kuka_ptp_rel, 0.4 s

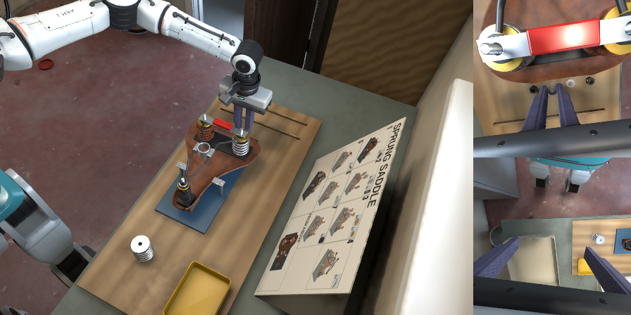R joints 130 14 -90 94 -51 96 -98, 342 -6 389, 0 0 -100, 0 100 0, 128. L joints 52 85 -67 67 93 -75 82, 358 661 51, 0 -1 -100, -98 -19 0, 18. Torso joints 384. Base. Camera 746 100 870, -34 47 -81, 79 61 2

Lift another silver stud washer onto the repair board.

L: PTP_REL {A1 -1.75, A2 -1.57, A3 -0.83, A4 -1.89, A5 0.61, A6 2.53, A7 -0.73}
L: GRIP(32.8)
